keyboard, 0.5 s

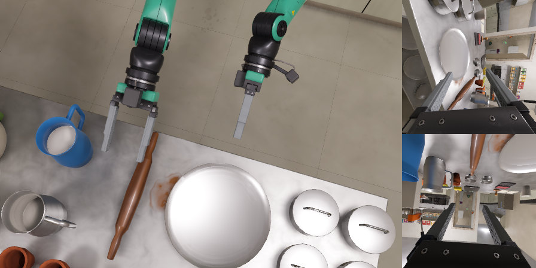R -168 759 199, -27 40 -87, 96 0 -29, 67. L 83 824 262, -27 41 -87, -12 -91 -39, 80. Base. Camera 1815, -1 95 30, 100 1 0

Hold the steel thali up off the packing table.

R> f43 L> f43
